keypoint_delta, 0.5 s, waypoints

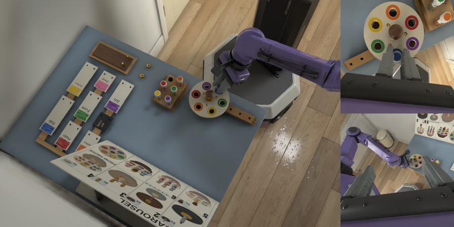R -31 554 668, 31 61 -72, -95 27 -18, 94. L 68 1045 479, -37 91 -17, -41 0 91, 19. Camera 1137, -8 93 35, 100 9 0

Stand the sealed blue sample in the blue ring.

R500500500 L500501499494499516506500488
